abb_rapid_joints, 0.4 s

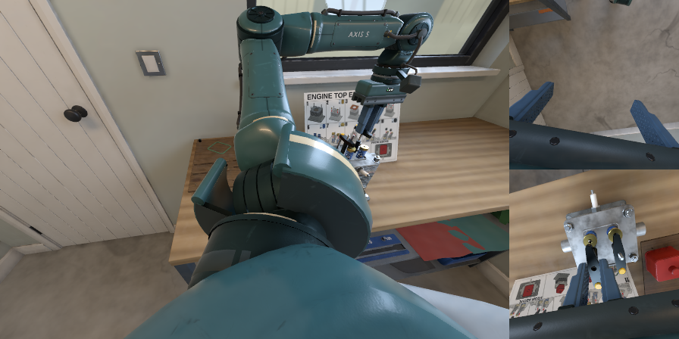R joints 145 56 37 96 -118 -90 -98, -158 -582 236, -1 1 -100, 93 37 0, 16. L joints 114 18 -99 80 -67 93 -119, 488 52 224, 0 0 -100, 0 100 0, 110. Torso joints 366. Base. Head -77 40. Camera 48 -83 454, 17 -75 -64, -98 -22 0
T_ROB_R: MoveAbsJ [145.3,56.2,36.6,95.7,-118.1,-90.1,-97.6], vmax, fine, tool0;
T_ROB_R: g_MoveTo 16.4;
T_ROB_L: MoveAbsJ [114.0,17.8,-99.0,80.0,-67.4,92.7,-119.0], vmax, fine, tool0;
T_ROB_L: g_MoveTo 110.0;
Set_torso [365.9];
Set_base [0.0,0.0,0.0];
Set_head [-77.4,39.9];

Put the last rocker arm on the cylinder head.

T_ROB_R: MoveAbsJ [144.8,56.6,38.3,96.8,-117.5,-88.6,-97.9], vmax, fine, tool0;
T_ROB_R: g_MoveTo 0.4;
Set_base [-0.1,0.0,0.0];
Set_head [-77.2,39.9];
